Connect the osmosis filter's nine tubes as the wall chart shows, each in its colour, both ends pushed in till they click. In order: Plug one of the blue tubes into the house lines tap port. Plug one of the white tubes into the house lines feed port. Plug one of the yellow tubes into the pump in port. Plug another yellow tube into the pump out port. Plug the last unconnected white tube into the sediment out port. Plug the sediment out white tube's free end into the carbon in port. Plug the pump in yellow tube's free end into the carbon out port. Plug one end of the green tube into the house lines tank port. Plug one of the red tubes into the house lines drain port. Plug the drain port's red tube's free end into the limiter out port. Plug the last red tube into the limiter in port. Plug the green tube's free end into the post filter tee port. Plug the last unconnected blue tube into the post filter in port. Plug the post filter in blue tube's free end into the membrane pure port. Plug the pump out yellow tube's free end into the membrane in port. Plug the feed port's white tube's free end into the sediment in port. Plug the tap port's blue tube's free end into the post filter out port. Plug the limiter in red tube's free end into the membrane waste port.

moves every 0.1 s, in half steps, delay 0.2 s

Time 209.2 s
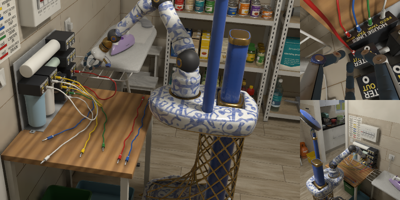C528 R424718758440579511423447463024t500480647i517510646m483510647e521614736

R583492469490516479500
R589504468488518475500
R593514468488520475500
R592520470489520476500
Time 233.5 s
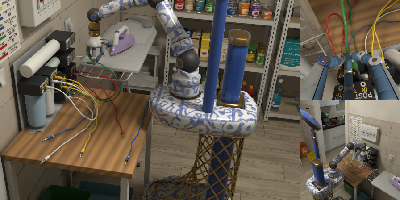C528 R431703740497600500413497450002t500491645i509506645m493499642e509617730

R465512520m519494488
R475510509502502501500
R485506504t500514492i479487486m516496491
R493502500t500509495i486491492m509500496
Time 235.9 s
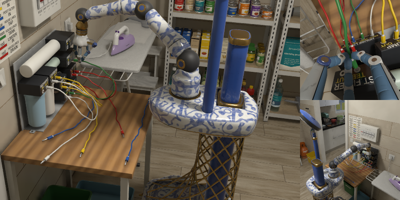C528 R412706749490599502413492452007t500488646i512506647m492500642e497629731

Rt500497500m494508503
Ri501500500m497507502
Rt500501500
R498500499m500505501
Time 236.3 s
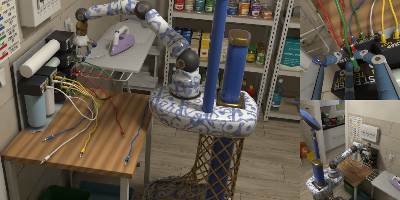C528 R412706749490599502413492452021t500482646i516509647m483508647e497629731

R498500499501500503500
R504502498499502516500m502504500
R511502498500506529500
R517502497503508535500m503503500
R515504496502510537500
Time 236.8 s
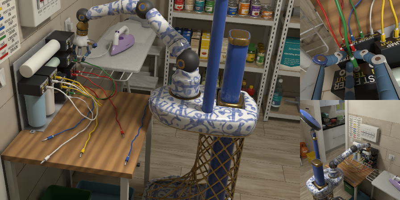C528 R412707749481598503413485453021t500483646i516509647m482510647e504624732

R515504496500508536500m504500499
R515502496501508534500t500502500i498499500m506497499
R515502496502508537500t500503499i496498498m507495497
R512502496501508534500t500506498i492496497m510493495
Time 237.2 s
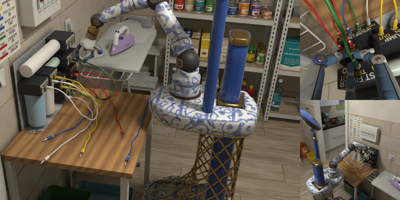C528 R414707749456589507417462459022t500483646i516509647m482512648e516614731

R508502498501504520500t500506497i492496496m510494494
Rt500506498i492496497m508495496
Rt500498502i502501502m497501503
Rt500503499i496497498m504497498
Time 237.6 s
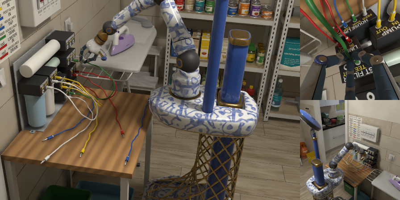C528 R416707748439579511424447462007t500488645i510506644m490506644e519610728

Rt500513493i484490489m515491490
Rt500522486i473485479m526485479
Rt500521487i473485479m526485479
Rm525486480
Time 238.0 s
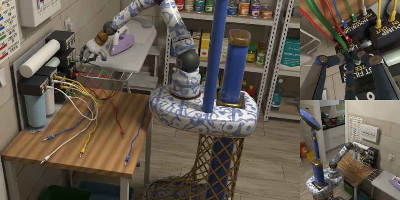C528 R416707748440579511424447462004t500490644i509505644m491505644e519610728

R493498500
R487498501
R482498502
R476498503
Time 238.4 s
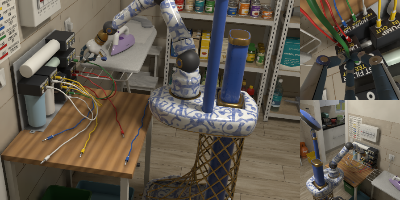C528 R415707748440579511424447462003t500490644i509506644m493504644e519610728

R473498504
R471498504i474485480
R469500503
R473500504
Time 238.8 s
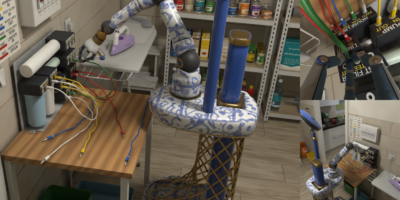C528 R413706749440579511424447462002t500490644i509504644m494503643e517612729

hold
hold
hold
Rm521490482
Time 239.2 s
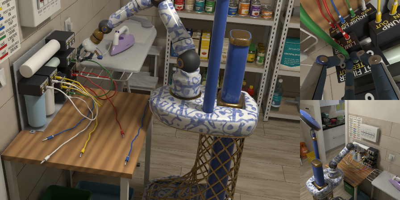C528 R411706749440580510424448462001t500490644i510502644m495501643e515613730

R483502501
R484502502
R490502501
R494502498
R498502499t500513492i480492488m514494489
R503500499t500501499i495500498m500502499
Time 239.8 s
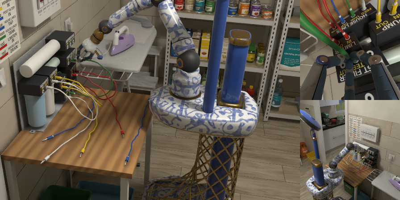C528 R411706749440579511424448462001t500490644i510502644m495501643e516612729

R501500498499500502500t500491502i506507502m489508503
Rt500490502i508508503m487510504
R500498500t500491502i508509503m486511505
R506494499i504504502m494505502
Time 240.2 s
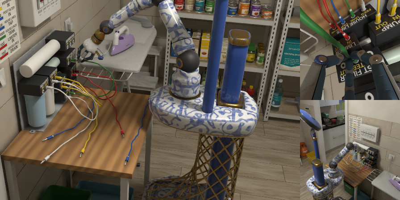C528 R411706749439579510424447462019t500481646i515508646m486508645e517612729

R519480496t500499501i501501501m499501501
R533468493t500501500m501499500
R545460494501502498500i499499500
R556462492498504496500
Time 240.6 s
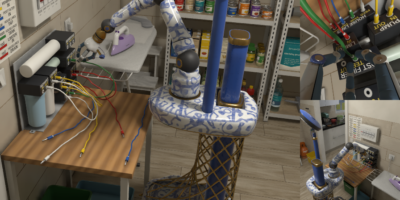C528 R416702748439579510424447462026t500479647i518511647m482511647e521609728

R568482488496506492500
R577506489494510487500
R585526487492514483500
R591538486492516480500
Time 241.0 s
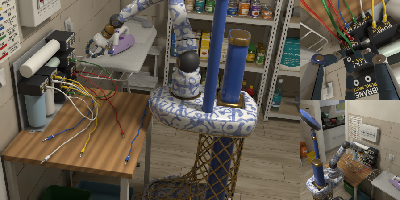C528 R430698746444582512420450467025t500480647i517510647m482510647e532602722

R591542486490516479500e521488483
R588544487490518479500e518492488
R587546488490518479500e512492486
R588546487490518479500
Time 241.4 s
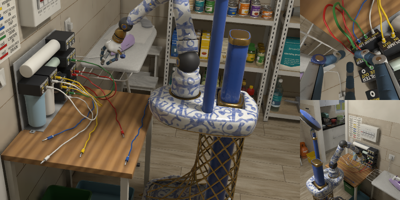C528 R450707743458590512410460481024t500480647i517510647m482510647e537598717

R588546487491516477500
R587546488491516477500
R585546487490518479500
R584546486490518479500
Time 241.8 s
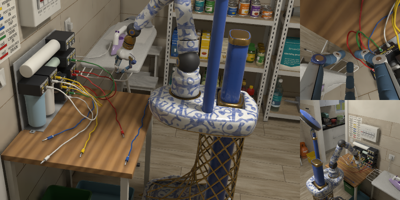C528 R471718740474596510403474495024t500480647i517510647m482510647e538597714

R585544487492516480500
R585544487492516480500
R585544487490516479500
R585546487490516479500
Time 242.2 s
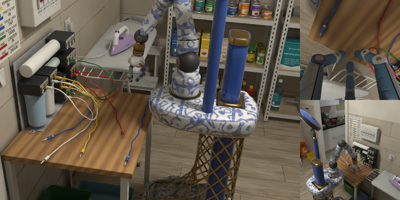C528 R490728737489599506401489509024t500480647i517510647m482510647e538598716

R577546489493516481500
R562544490496512485500
R535534494497506491500
R518524498499504494500
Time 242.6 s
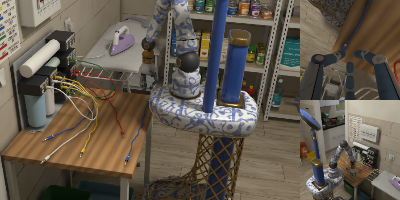C528 R507739734503600500402503521024t500480647i517510647m482510647e532600719

hold
R500502500
hold
R500500500
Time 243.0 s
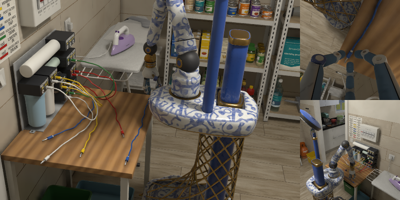C528 R510742734505600499403505522024t500480647i517510647m482510647e529602721

R500502500
R494510501500498500500
R491520503498496499500
R487532506499494497500
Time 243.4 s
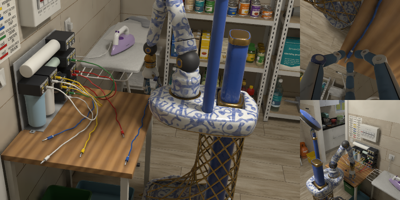C528 R509744734505600499402505522024t500480647i517510647m482510647e527603721

R484542506499492497500
R486538503
R493530503500498500500
R499524502
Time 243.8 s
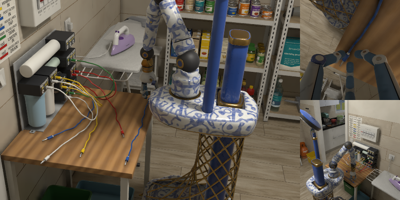C528 R506752735507600498402507517024t500480647i517510647m482510647e517609726

R500522500
R500516500
R500512500t500503500i497498500m503498500
R502510501t500505500i495497500m505497500
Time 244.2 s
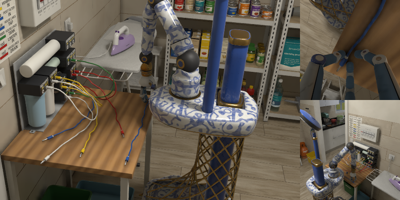C528 R506757735507600498402507517024t500480647i517510647m482510647e512613728

R501510498t500505500
R501506498t500505498i493496497m507496497
R503506499t500512495i485491492m515492492
Rt500501500i501500500m501500500
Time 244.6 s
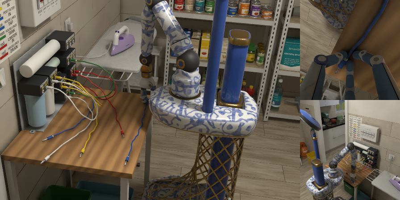C528 R506759735507600499402507517011t500485646i511506646m488507646e510615728

Ri502501501m498500501
Rt500504498i496497498m501497499
Rt500512494i487491492m511492493
Rt500519490i479487485m519487486
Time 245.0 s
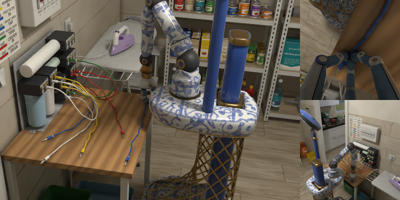C528 R507759735507600499402507517007t500486646i508506645m492506644e510615728

Rt500518490
Rt500518490i480488485
hold
R500498500
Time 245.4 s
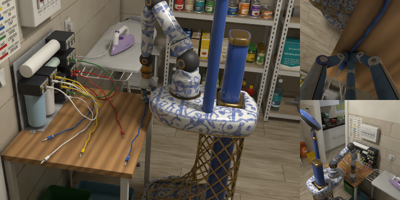C528 R507759735507600499402507517001t500488645i507505644m497504642e510615728

R500488500
R500474500m515489488
R500456500t500498501i504502503m496500505
R501446498
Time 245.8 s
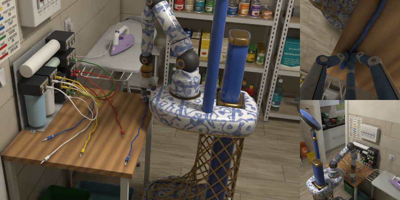C528 R507756735507600499402507517001t500488646i507504644m497504642e513613727

R501454498i504502502m497500504
R500468500m502498501
R499482502t500499500m504497500
Rm504497500
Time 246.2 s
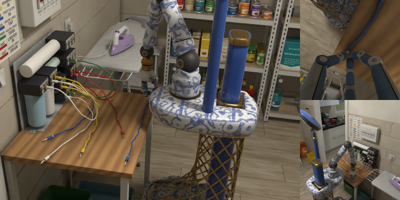C528 R507746735507600499402507517006t500486646i511506646m494504647e523605723

Rt500502499i498499499m502499498
Rt500510496i488493493m511494492
Rt500503500i497499500m500501500
Rt500503501i497499501m499501501
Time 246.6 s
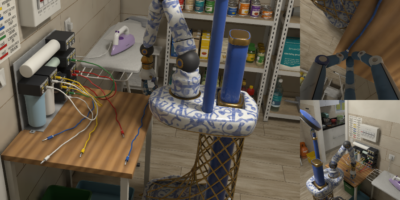C528 R507745735507600499402507517001t500488646i510505646m498501645e523605722

Rt500503501i497499501
R500498500t500497500i503502500m491505500
R503494499500502500500t500491500i508504499m487507500
R507490497500504500500
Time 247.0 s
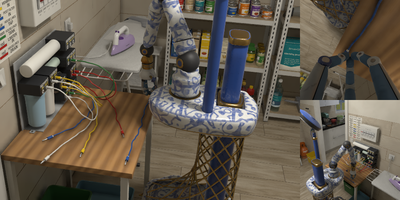C528 R507745735507600499402507517002t500489647i509505647m495503647e524605722

R511484498500508500500t500494500
R513482499500510500500i503502500
R512488496500508500500
R509496497501506498500
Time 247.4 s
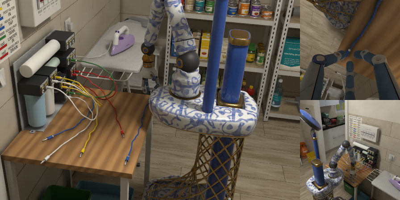C528 R509742734507600498403507522022t500481647i517509646m483509647e527602720

R506502499501504498500
R503506499500502500500
hold
hold
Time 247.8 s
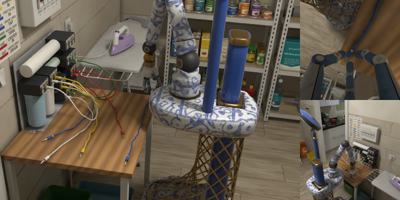C528 R510742734507600499404507525023t500480647i517510646m483510647e527602720

R496510502501498503500
R493522503501498506500
R488534504503496507500
R485542504502494508500
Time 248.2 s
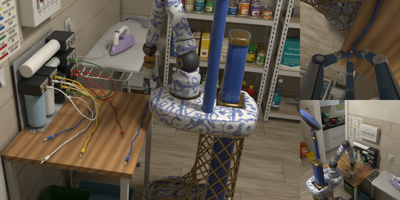C528 R509745734505600499403505525023t500480647i517510646m483510647e525604722

R489538502500496507500
R495530504
R497524501503500502500
R497522501
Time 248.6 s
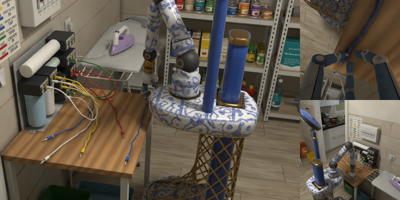C528 R507754735501600499402501522023t500480647i517510646m483510647e517610727

R500516500
R502512501t500503500i498499500m503499500
R500512500t500505500i496498500m504498500
R500512500m504498500
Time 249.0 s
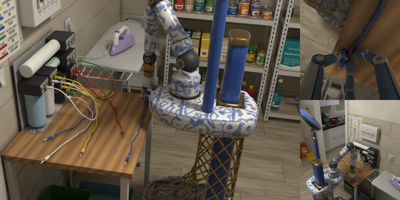C528 R507758735500600501402500522023t500481647i517510646m483509647e512613728

R500508500t500502499i498499499m503498499
Rt500508496i490494495m511493494
Rt500516492i482489489m520488488
Rt500520489i478487484m524486483
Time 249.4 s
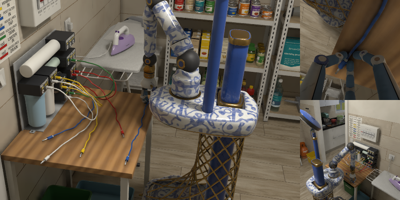C528 R507759735500600501402500522013t500485646i512507645m488508646e511614728

Ri481488487m517488487
Rt500517491
R500494500m512489490
R500482500
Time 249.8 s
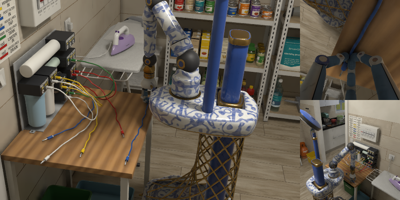C528 R507759735500600501402500522001t500488645i508505643m499505641e510615728

R500466500t500512494i488493492m506492495
R500450500t500506497i494496496m500495499
R500448500t500508497i493495496m502495499
R501458498t500510495i490494494m504493497
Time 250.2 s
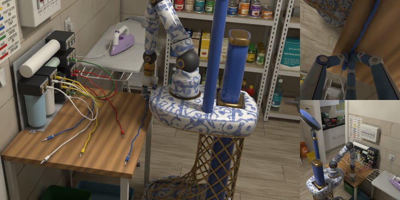C528 R507752735500600501402500522002t500488645i509505644m498505641e518608725

R500474500t500513494i487492492m507492495
Rt500512494i488493493m506493496
Rt500508496i492496496m502495498
hold
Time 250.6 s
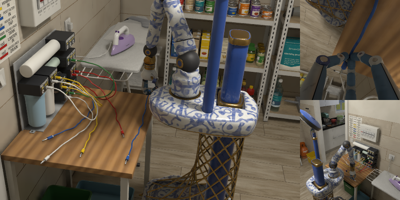C528 R507746735500600501402500522002t500488646i509505644m498505642e525604722

Rm502495498
Rt500509496
R497496498498498499500
R491490496500494500500
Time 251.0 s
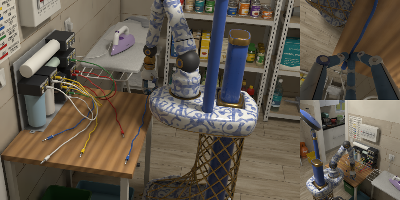C528 R507746735500600501402500522003t500488646i509505645m498505642e525604722

R478482493499486502500i492495495
R464472488500478500500
R456462487500472500500
R447456482500466500500
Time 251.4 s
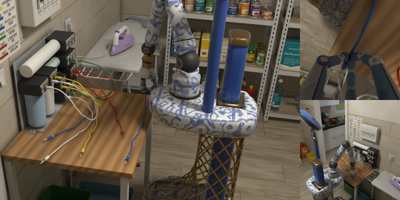C528 R502741734500600501401500512003t500488646i509505645m498505642e527602719

R444454480502462501500t500510495i490494494m504494497
R444456480499464502500t500512494i488493493m506492496
R443456481499464502500t500514493i486491491m508491494
R442458483499464502500t500516492i483490489m511490492
